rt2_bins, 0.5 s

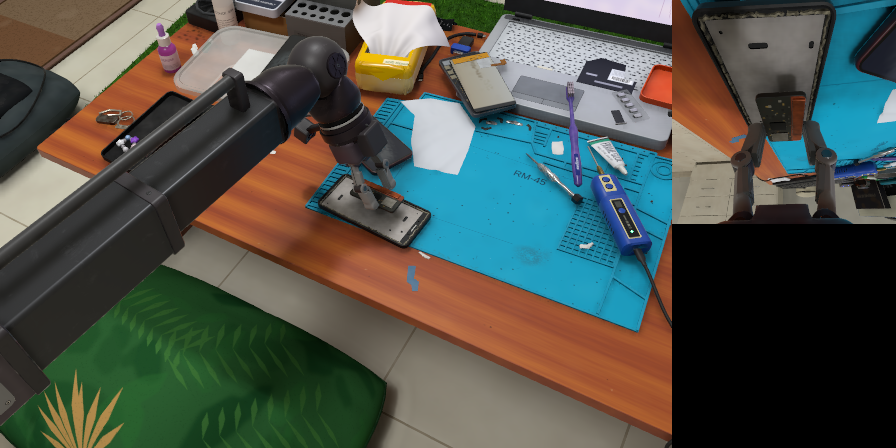R 835 -173 43, -3 -42 -91, 100 -6 0, 32. Camera 292 -500 717, 52 39 -76, 52 -85 -8

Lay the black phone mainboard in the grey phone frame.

0 126 130 128 127 130 127 174
